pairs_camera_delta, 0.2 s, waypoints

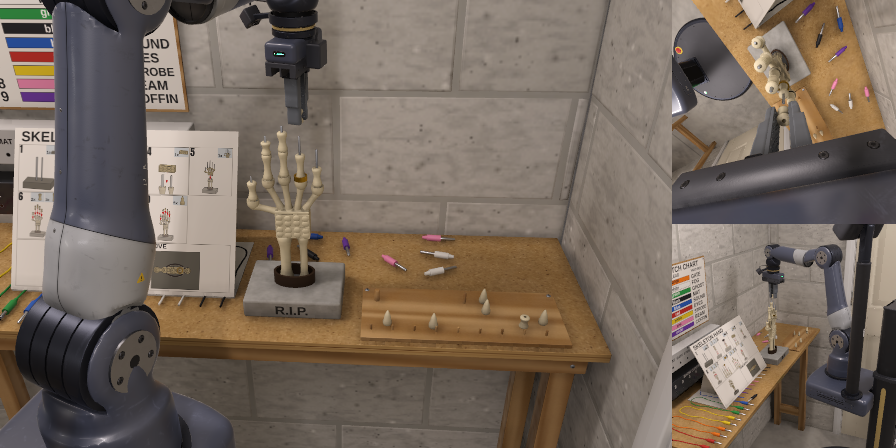R -59 -170 945, 1 86 51, 33 -48 81, 14. Base. Camera 674, -1 -87 -50

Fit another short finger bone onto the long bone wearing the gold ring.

position x=+0 y=+18 z=+10 grip=-14 | base forward=+0 left=-1 turn_left=+0.0
